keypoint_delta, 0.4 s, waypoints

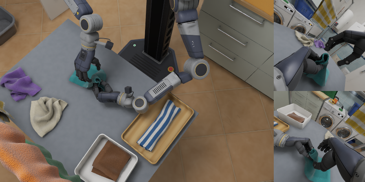R -192 942 461, 17 98 -5, -58 6 -81, 50, tips 15 14 124, 21 79 126, 4 80 126, -12 80 121, -27 82 110. L -185 1005 451, -49 17 85, 87 0 50, 0, tips 16 -37 125, 22 -52 126, 2 -48 126, -12 -47 122, -28 -49 109. Base. Camera 1099, 0 93 37, 100 0 0

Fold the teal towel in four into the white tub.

R492481511496503492503499498t500499500i500500500m500500500r500500500l500500500 L500499501t504463481i497521490m504511494r500500500l501500500 B500500500
